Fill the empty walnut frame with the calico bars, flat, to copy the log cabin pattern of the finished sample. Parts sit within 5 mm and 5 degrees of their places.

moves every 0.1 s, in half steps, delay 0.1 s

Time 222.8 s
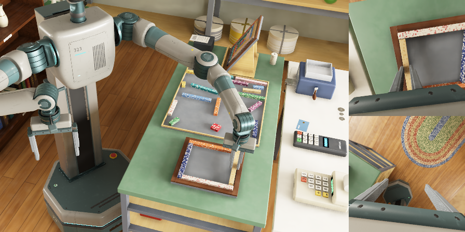C540 R408769512500600500402500478128e324717512 L581825559501600505403500524018e545742632

L497508501495500502500
L500514504492500503500
L503514504
L505510503495500502500
L505504503
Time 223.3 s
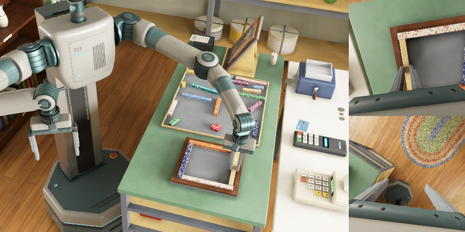C540 R408769512500600500402500478128e324717512 L581827558500600501403500525018e545743634

hold
L501498503498500499500
hold
hold
hold
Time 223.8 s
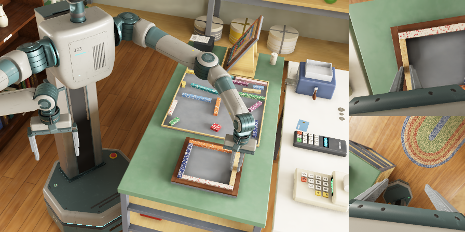C540 R408769512500600500402500478128e324717512 L582828558500600500403500524018e546744635

L500498504500500500511
hold
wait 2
L498492504
L498484504
L502466510
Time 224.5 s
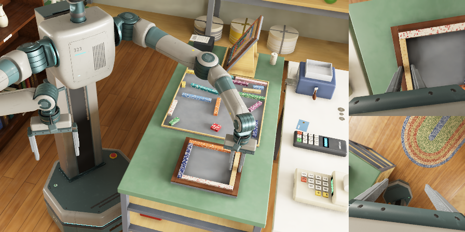C540 R408769512500600500402500478128e324717512 L582828558500600500403500524029e546744635

L508448520
L519434543500496500500
L530432574500490500500
L542438602500480500500
L549450624500472500500
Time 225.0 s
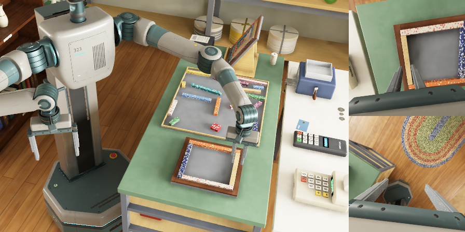C540 R408769511500600500402500478128e324717512 L584818563500600500403500523029e550738642

L551466634499466502500
L548478639499462502500
L545490642499462502500
L541494644502462501500e524490620
L537496647502462501500e518490619
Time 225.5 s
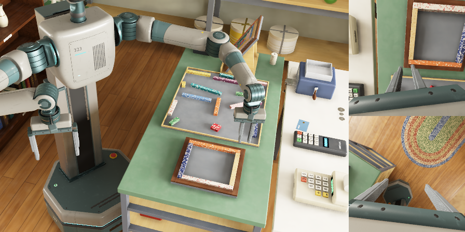C540 R408769512500600500402500478128e324717512 L594812589500600499400500500029e559734668

L533498647502462501500
L529498647500462500500
L524500647500462500500
L520498650500462500500
L516498649501462503500
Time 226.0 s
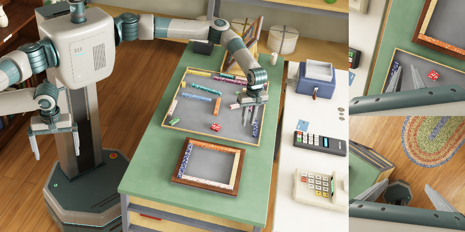C540 R408768512500600500402500478128e325718512 L600811619501600500404501474029e561732695

L510498649501462503500
L505498649502462501500
L501498648500462500500
L495498650500462500500
L491498650500462500500
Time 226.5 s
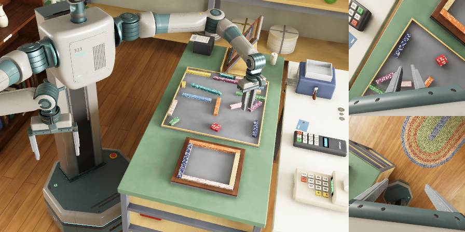C540 R408769512499600500402500478128e325718512 L603812649500600500414500449029e557732721

L486498650500462500500
L481496647502462501500
L477496647502462501500
L473498646502462501500
L469498646500460500500
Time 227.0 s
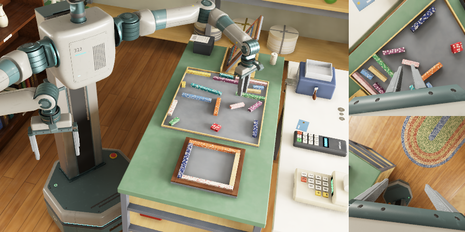C540 R408768512499600500402500478128e325718512 L600811679500600500431500428029e546731745

L464500646500460500500
Re503498499 L461500644500462500500e421498594
L457508642500462500500e419502584
L453516637500462500500e418504582
L452530630500464500500e423502568
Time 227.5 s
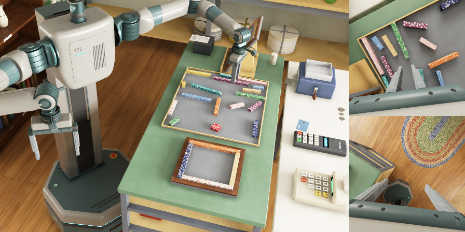C540 R408768512499600500402500478128e325718512 L593812708501600500453500412029e530730765

L455540616502468501500e430498559
L462548593501476503500e448498541
L473550562e471498521
L484542537500492500500e487504509
L492526516e496504503
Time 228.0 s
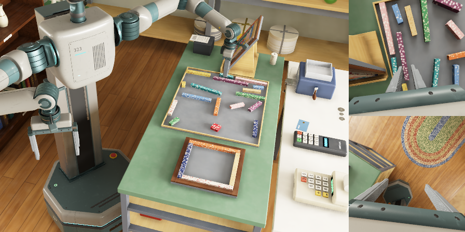C540 R408768512499600500402500478128e325717512 L585820730500600500472500404029e517730776

Le500504500
hold
hold
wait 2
L496496498
hold
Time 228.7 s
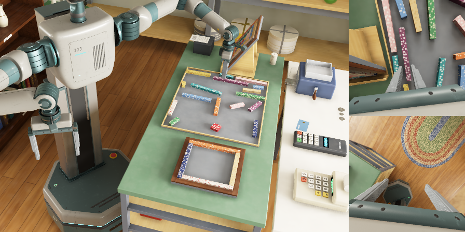C540 R408768512499600500402499478128e325717512 L584824732500600500474500404029e516731777

hold
L498498499
L498498499
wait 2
L497514501500502500500
L499528502
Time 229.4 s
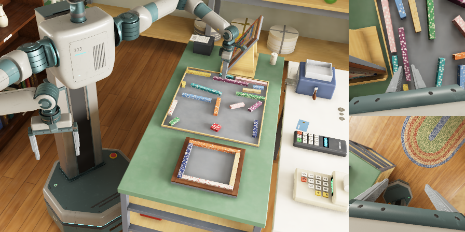C540 R408768512499600500402499478128e325717512 L584824732500600500474500404029e516731777

L499536502
L500530500
L498520499
hold
hold
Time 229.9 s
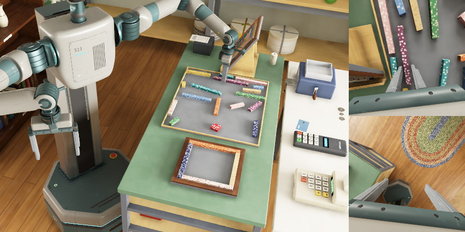C540 R408768512499600500402499478128e325717512 L584830732500600500473500404029e518731776

hold
L497498501500500500471
hold
hold
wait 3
L497482501
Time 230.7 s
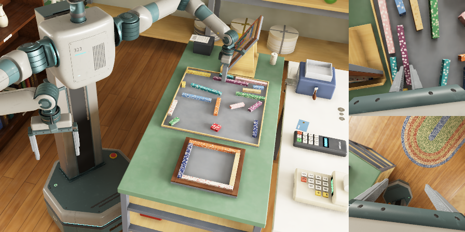C540 R408768512499600500402499478128e325717512 L584830732500600500473500404018e518731776

L498464499
L501442489
L504430471
L510426440
L517430410504500500500e544504462
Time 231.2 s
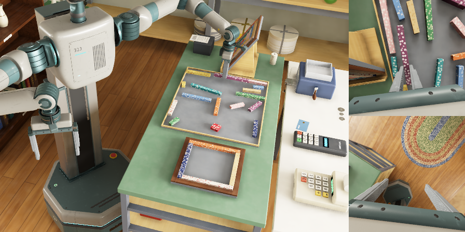C540 R408768512499600500402499478128e325717512 L584822730500600500473500404018e517730776

L520442385507500499500
L520456369509500500500
L517470361509500500500
L513482356507500499500
L506490355508500497500
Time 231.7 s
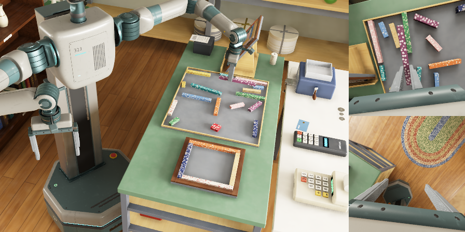C540 R408769512499600500402499478128e325717512 L589812706500600505473505404018e530730766

L500494354508498497500
L494498353508498497500
L488498355508500497500
L484498355508500497500e569502378
L477496356507500499500e563496371
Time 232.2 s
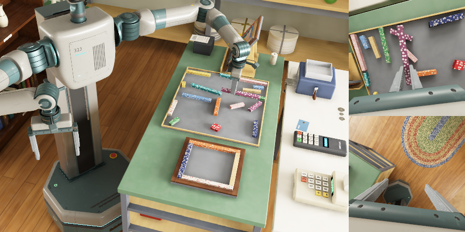C540 R408769512499600500402499478128e325717512 L589811676501599511474511404018e546732745

L471496358507500499500e555498364
L464496358507500499500e549500363
L459496360508500497500
L452498361508500497500
L445496365508500497500
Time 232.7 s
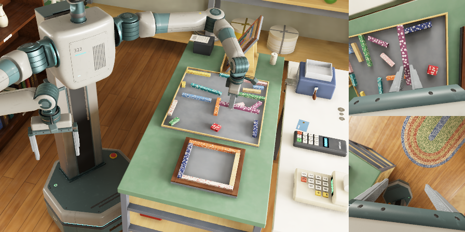C540 R408769512499600500402499478128e325717512 L584811647502599517474517405018e557731719

L440498366510500498500
L436498371
L431498371509498500500e504500352
L425498374507498499500
L419502376510500498500
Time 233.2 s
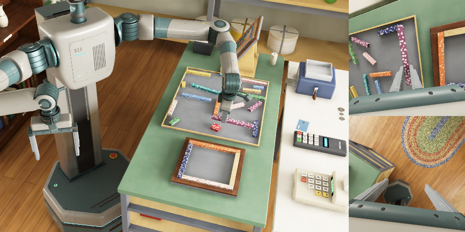C540 R408769512499600500402499478128e325717512 L572811620502597523474523406018e562733691

L417508381508500497500
L414516387507500499500
L417528397507500499500
L425538413
L444544438503500499500
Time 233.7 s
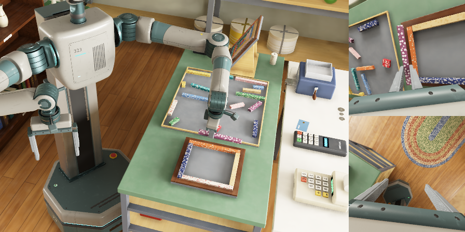C540 R408769512499600500402500478128e325718512 L556814596503595530475529408018e558734662

L462544460
L480532481500500500500
hold
hold
hold
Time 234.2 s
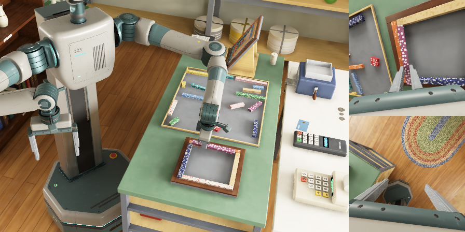C540 R408769512500600500402500478128e324718512 L549821588503595531475531408018e554739651

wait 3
L500498504
L500500504
hold
hold
L501498503
hold
hold
L504498502
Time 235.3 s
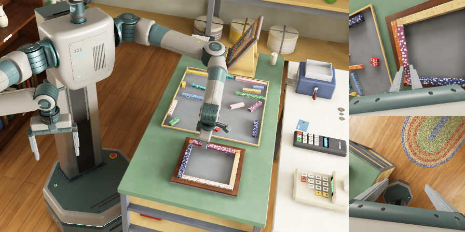C540 R408769512500600500402500478128e324718512 L550822589503595531475531408018e554739651

hold
L504506502
L504514502
L504514500
L507510499
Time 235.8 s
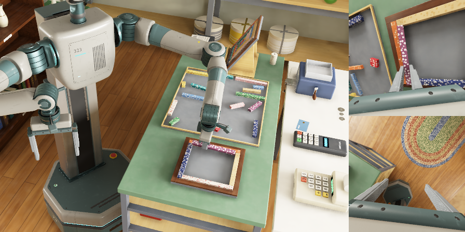C540 R408769512500600500402500478128e325718512 L550823589503595531475531408018e554740651

L506506501501500498500
L504506502500500496500
L503510504498500495500
L501516503499500493500
L501518503498500495500
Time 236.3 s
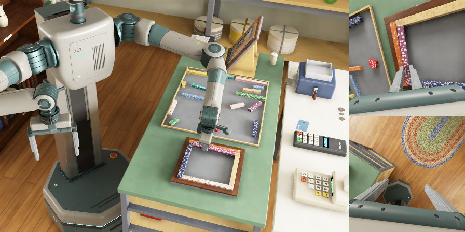C540 R407769512500600500402500478128e324718512 L551825588505595531475531408018e554741651

L501514503498500495500
L501508503
hold
hold
hold
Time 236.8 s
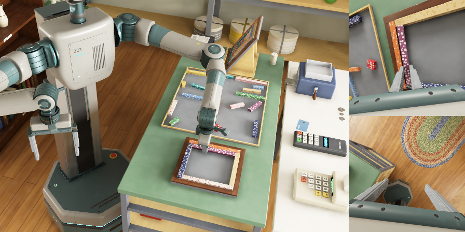C540 R408769512500600500402500478128e325718512 L551827588508595530476531408018e554742651

L502500501500500500511
hold
hold
hold
L498496508
L500492518
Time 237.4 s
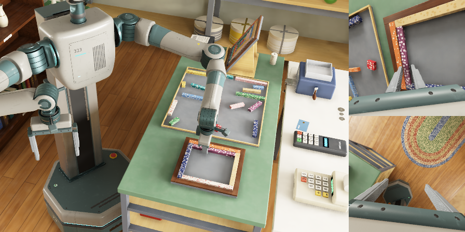C540 R408769512499600500402500478128e325718512 L551828588508595530476531408029e554742650

L501490521
L503492517
L501496507
L498498495
L500486496
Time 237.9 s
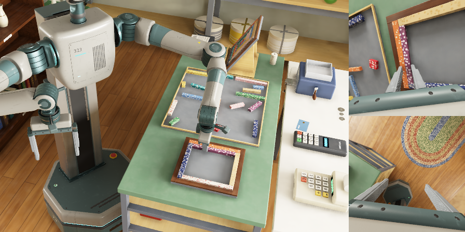C540 R408769512500600500402500478128e325718512 L551827591508595530476531408029e555741653

L506462505
L523438530
L542426559497502501500
L557432587494502504500e532458597
L566446608491504504500e533460625
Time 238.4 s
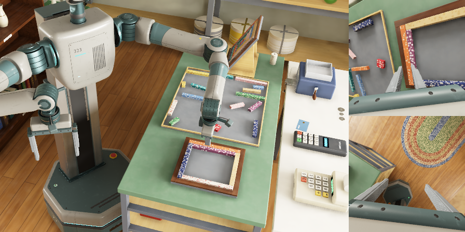C540 R408769511500600500402500478128e325718512 L555818595508595529476531408029e556737657

L566462621491506504500e528472635
L565478627491506504500
L558486633491506504500
L553494635491506504500
L544498639491506504500
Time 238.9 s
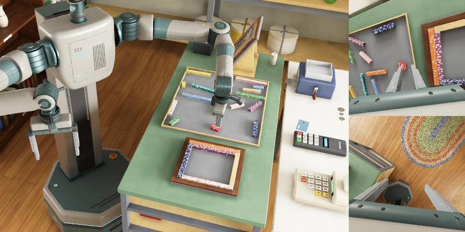C540 R408769512500600500402500478128e324717512 L568811619506597523472523407029e562732685

L536498642491506504500
L526498643491506504500
L517498643489506504500
L507500645491506504500
L498500645489506504500
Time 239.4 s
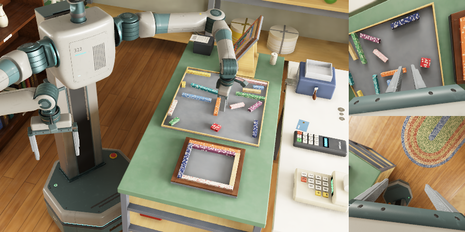C540 R408769512500600500402500478128e324717512 L574811648504599515467516407029e558732717

L488498647491506504500
L480498645489506504500
L470498642491506504500
L462502640491506504500
Re503498499 L453508637492506503500e400498626
